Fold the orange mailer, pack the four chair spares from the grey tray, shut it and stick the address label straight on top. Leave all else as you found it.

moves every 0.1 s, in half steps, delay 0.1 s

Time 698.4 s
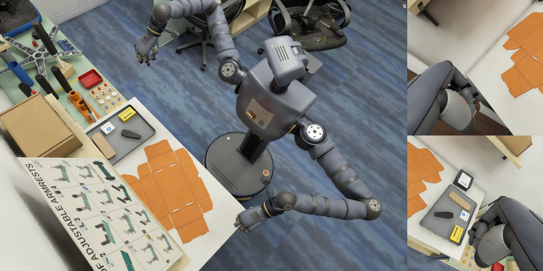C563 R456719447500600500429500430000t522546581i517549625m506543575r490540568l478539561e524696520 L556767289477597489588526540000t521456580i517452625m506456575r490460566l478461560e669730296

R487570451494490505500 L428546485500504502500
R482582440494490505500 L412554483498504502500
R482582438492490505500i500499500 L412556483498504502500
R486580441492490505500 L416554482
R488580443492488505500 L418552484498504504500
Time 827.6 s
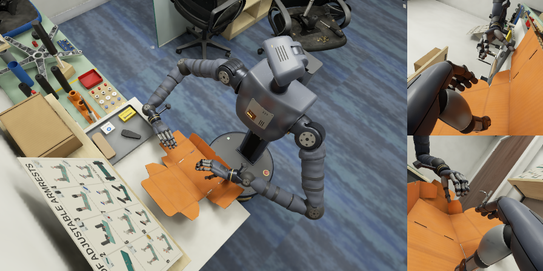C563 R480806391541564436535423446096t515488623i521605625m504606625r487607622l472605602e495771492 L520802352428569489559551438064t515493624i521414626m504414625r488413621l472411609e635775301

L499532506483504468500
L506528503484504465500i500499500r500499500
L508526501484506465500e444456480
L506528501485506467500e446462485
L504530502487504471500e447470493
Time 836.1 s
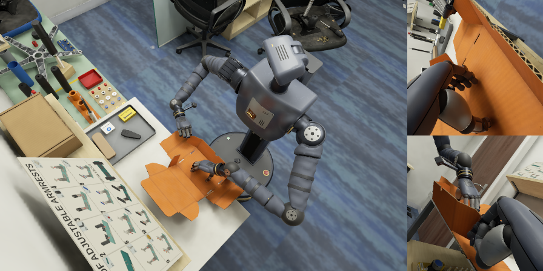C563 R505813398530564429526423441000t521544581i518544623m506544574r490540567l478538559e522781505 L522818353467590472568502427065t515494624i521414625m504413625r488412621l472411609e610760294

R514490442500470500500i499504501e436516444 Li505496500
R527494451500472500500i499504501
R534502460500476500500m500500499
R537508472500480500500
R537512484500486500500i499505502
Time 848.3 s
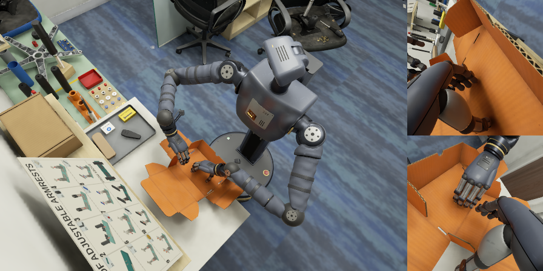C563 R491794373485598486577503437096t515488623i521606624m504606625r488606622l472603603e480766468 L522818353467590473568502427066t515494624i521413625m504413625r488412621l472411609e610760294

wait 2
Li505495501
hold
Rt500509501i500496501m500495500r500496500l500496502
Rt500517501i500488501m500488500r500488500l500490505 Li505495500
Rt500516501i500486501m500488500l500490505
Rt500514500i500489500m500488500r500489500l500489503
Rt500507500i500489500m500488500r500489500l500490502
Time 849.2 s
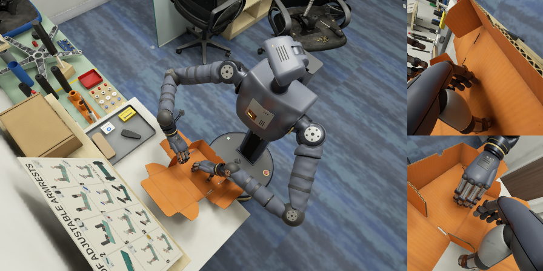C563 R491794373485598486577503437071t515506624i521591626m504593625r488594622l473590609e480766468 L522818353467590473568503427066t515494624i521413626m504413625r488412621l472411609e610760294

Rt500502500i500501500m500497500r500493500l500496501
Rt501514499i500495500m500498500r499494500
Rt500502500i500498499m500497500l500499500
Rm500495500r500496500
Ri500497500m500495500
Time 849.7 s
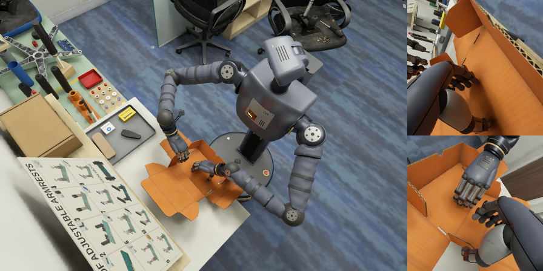C563 R491794373485598486577503437056t515514624i521584625m504585625r487584622l472584610e480766468 L522818353467590473568503427066t515494624i521413626m504413625r488412621l472411609e610760294

R498506500t500504500i500495500r500496500l500498500
R498528498t500504500i500493500m500490500r500495500l500496500 Li505495499
R498550496500502500500t500508500i500492500r500491500l500492500
R498552496t500504500i500495500m500495500r500495500l500496500
R493546495t500503500i500496500m500495500r500495500l500497500
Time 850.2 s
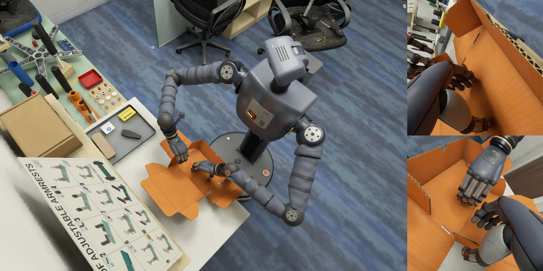C563 R491802372485598486577503436041t515519624i521575625m504574625r488575622l472577610e481769469 L522818353467590473568502427066t515494624i521412624m504413625r488412621l472411609e610760294

R493542495t500503500i500496500m500495500r500495500l500497500
R493536495t500503500i500496500 Li505496501
R496522496t500504500i500496500l500496500
Ri500499500
Rt501513497i500494499m500496499
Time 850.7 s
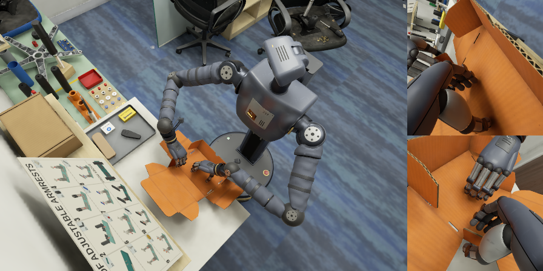C563 R490810371485598486577503436031t515523624i521570625m504569625r488570622l472573610e483772468 L522818353467590473568502427066t515494624i521413625m504413625r488412621l472411609e610760294

Rt500504500i500496500m500496500r500496500l500496500
Rt500502500m500496500r500494500l500496500
Rt499499502i500497501m500496501r500494500l500495500
Rt500502500i500496500m500496500r500494500l500495500
Rt500503500i500495500m500495500r500494500l500494500 Li505495501
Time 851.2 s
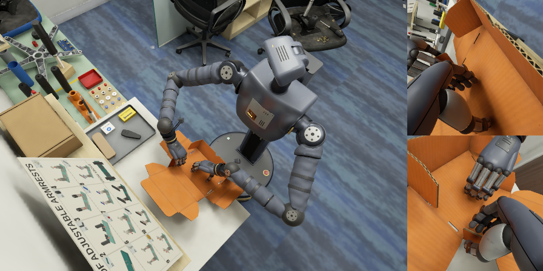C563 R490810371485598486577503436019t515529624i521564625m504563625r488563622l472567610e483772468 L522818353467590473568502427066t515494624i521413625m504413625r488412621l472411609e610760294

Rt500504500i500495500m500495500r500494500l500494500
R498502500i500495500m500495500r500494500l501494500
Rt500504500i500495500m500495500r500494500l501494500
Rt500504500i500495500m500495500r500494500l500494500 Li505495500
Rt500504500i500495500m500495500l500494499
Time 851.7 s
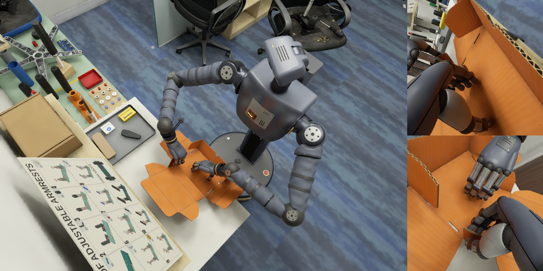C563 R490810371485598486577503436006t515534624i521556626m504555625r488553622l472557610e483771468 L522818353467590473568503427066t515494624i521413626m504413625r488412621l472411609e610760294

Rt500504500i500494500m500495500
Rt500505500l500498500
Rt500507498i500495498m500498499r500496500l500496500
Rt503524490i499487494m500494496l500496500
Rt505538479i498480489m501490494
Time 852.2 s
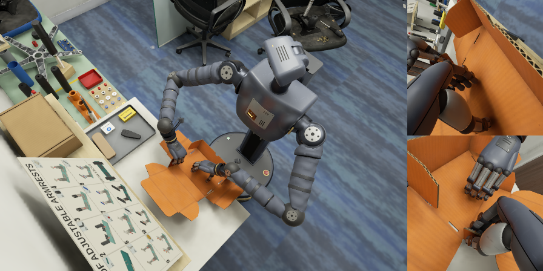C563 R490810371485598486577503436000t515538624i521552626m504551625r487550623l472550609e483771468 L522818353467590473568503427066t515494624i521413626m504413625r488412621l472411609e610760294

Rt506541474i497477487m501488493r502492496
Rt506541475i497475487m501487493
hold
Li505495499
R498502502500502500500
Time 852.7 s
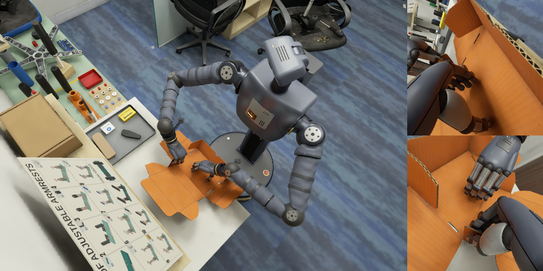C563 R490810371485598486577503436000t516540624i521552626m504551625r488549622l472549609e483772468 L522818353467590473568503427066t515494624i521412625m504413625r488412621l472411609e610760294

R507506505492512505500
R515510509487520509500 Li505496500
R519516512483520512500
R520520514481516514500e520494554 Li505497501
R518526516480510516500l501498499 Li505498501
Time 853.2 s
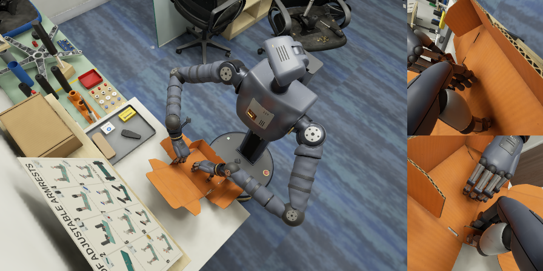C563 R494811372473593476568501427000t515539624i521551626m504551625r488550622l472550609e487771478 L522818353467590473568502427067t515494624i521411625m504413625r488412621l472411609e610760294

R518530518480506518500
R514532517482504518500 Li504499501
R510534515485502516500 Li504500501
R505534512491502509500
R501534508494502505500
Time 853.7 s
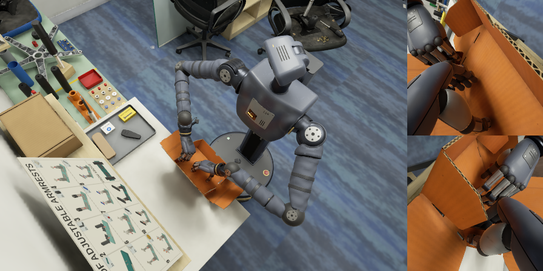C563 R497815375457581461567499426000t515540624i521552626m504550625r488549622l473549609e493772489 L522818353467590473568503426067t515494624i521411626m504413625r488412621l472411609e610760294

Li504500500
R494520503 Li504501500
hold
hold
Li504502501
Rt506539476i498474486m501488494r501493496l499499500 L500506500500500498500t500499500i502502501r500501500
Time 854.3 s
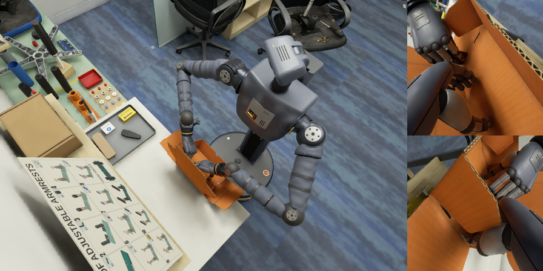C563 R498817375455580459567499426000t515540623i521552626m504550625r488549622l473549609e494772490 L522818353467590473568502427067t515494624i521411625m504413625r488412621l472411609e610760295

L500484502502502502500i502503501
L500464504507504509500t500495500i500505500m500504500r500505500l501504500
L500454502514502519500r500504500
Ri498473485r501495497l501499500 L506458501519500524500t500495500i498503499m500505500r500505500l500504500
L508462499521500526500t500495500i499504500m500505500r500505500l500504500
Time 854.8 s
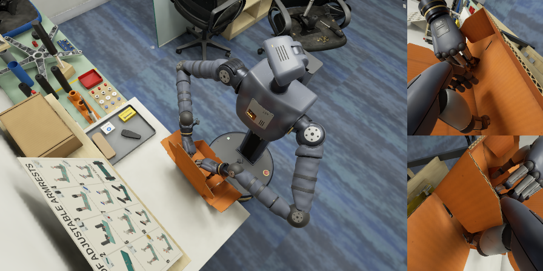C563 R497817375456580460567499425000t515540623i520552626m505550625r488548621l472548609e494772490 L523809355455588482566518427057t515489624i522416625m504417625r488417621l473415609e619760293

L506464499521498528500i499505500m500505500r500505500l500504500
Rr500496498 L506466499523498530500t500496500i500505500m500505500r500505500l500504500
L506468499525498530500t500496500i500505500m500505500r500505500l500504500
L506468499525498528500t500496500i500505500m500505500r500505500l500504500
L504468502525498526500t500496500i500505500m500505500r500505500l500504500
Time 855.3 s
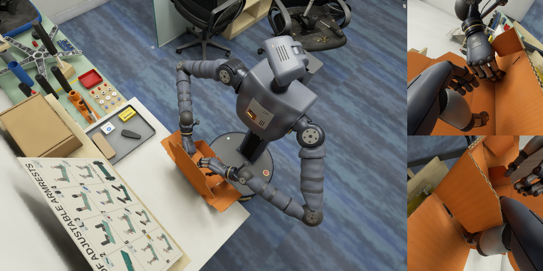C563 R497817375456580460566499425000t516540623i521552626m506551625r487549621l473548609e494772490 L524799355433575500557551436043t515483624i521424625m504425625r488425622l473422609e636767296

L504468502525498526500t500496500i500505500m500504500l500504500
L504470502525498528500t500496500i500505500m500505500r500504500l500504500
L504470500525496528500t500496500i500504500l500504500
L496470504525496526500t500496500i500504500m500504500r500504500l500504500
L483470510523494526500t500496500l500503500
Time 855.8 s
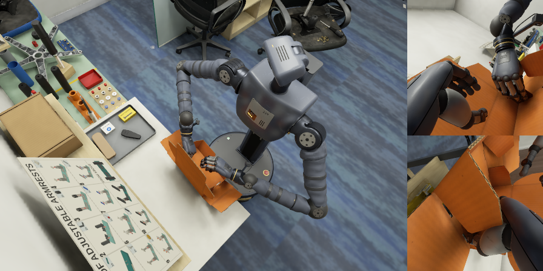C563 R497817375456580460566499425000t516540623i521552626m506551625r487549621l473548609e494772490 L525789357417554513542577452030t515477624i521431625m504432625r488431622l472428609e647780307

L462470518519490526500t500499500i500501500m500501500l500502500
L438470526515484525500t501492498i500505499m500502499
L423468530512482523500t500497500i500503500m500503500r500502500l500503500
L418470526510484521500t500491498i500504499m500502499
L425476512508486515500t502478493i500511496m500506498
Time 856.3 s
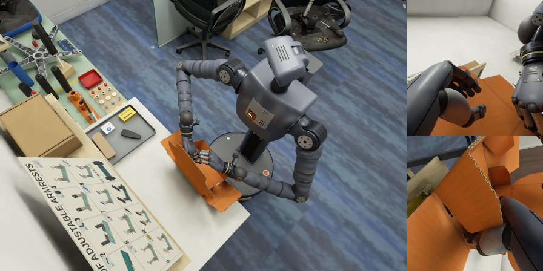C563 R497817375456580460566499425000t516540623i521552626m506551625r487549621l473548609e494772490 L508779363405532508528591469019t515470624i521436625m504435625r488434621l472432609e635801331

L435484492505490510500t500499500i500501500m500500501
Rt506538477l501498499 L445490477503496506500t501492498i500505499m500503500
L453496469t499512504i500494502m500498501
L461500468t499509503
L469504471
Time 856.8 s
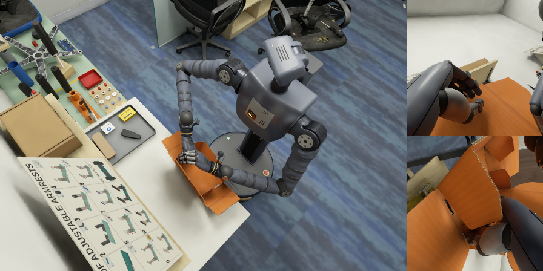C563 R497817375456580459566499425000t516540623i521552626m506550625r487549621l472548609e494772490 L493776357404527504524593472014t516467624i521438625m504437625r488436621l473433609e621801333

L480506480i500498501r499499501
L495504492
L517504506500498500500
L544504522r499500500
L566506536498498498500
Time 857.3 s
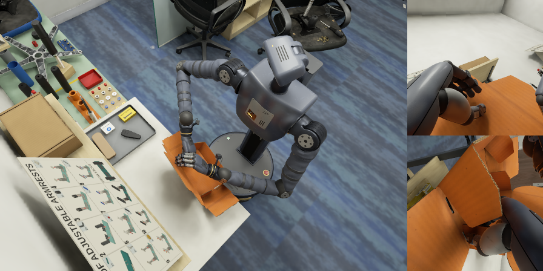C563 R497817375456580460566499425000t516540623i521552626m506550625r487549621l472548609e494772490 L496777357404526504524593472019t515471625i521436626m504436625r487434622l473433609e624802334

L581506544498496498500r500501499
L587508550498496500500
L586512554498496500500
L580520556498496500500
L574530559496494500500
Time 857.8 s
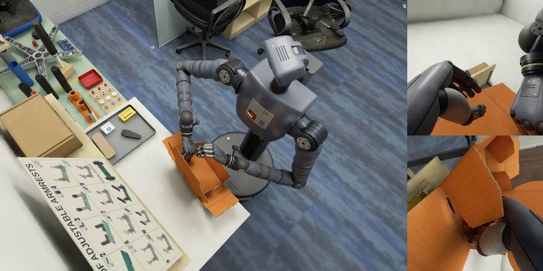C563 R497817375456580460566499425000t516540623i521552626m506550625r487549621l473547609e494772490 L519780371404527499526592471019t515471625i521436626m504436625r487435621l473433609e648805349

L571538563494492501500
Ri497472484r501497499 L567542566494492501500
L561550564494492501500
L552560561494492499500
L542570556492494497500
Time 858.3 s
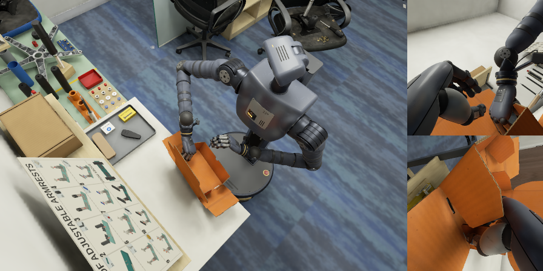C563 R497817375455580460566499425000t516540623i521552626m506550625r488549621l473547609e494772490 L538793388404526489529590468019t515471625i521436626m504436625r487435621l473433609e669799373

L527578550489494495500
L512588541485494491500
L497592530482496486500
L490572519487498487500
L493534507493500495500
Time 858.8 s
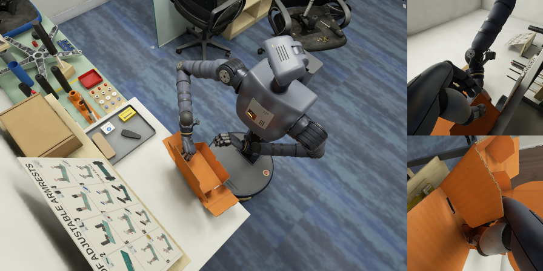C563 R497817375455580459566499425000t516540623i521552626m506550625r488549621l473547609e494772490 L541815398407532481537583458019t515471625i521436626m504436625r487435621l473433609e670797384

hold
hold
hold
L479502472500508498500
L460504446500516498500
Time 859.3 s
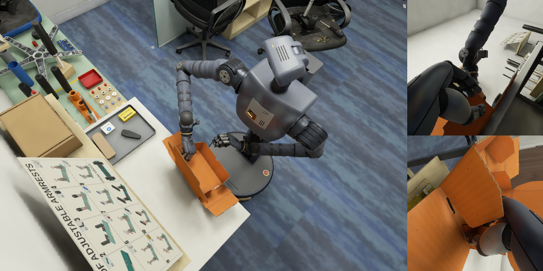C563 R497817375455580459566499425000t516540623i521552626m506550625r488549621l473548609e494772490 L539816396407533483537582456019t515471625i521436626m504436625r487435621l473433609e668799381

L458500440500518500500
L463494451500514500500
L471488467
R498514504502500498500 L474486477502502498500
R500514504496500504500 L476486482502502500500l500503499
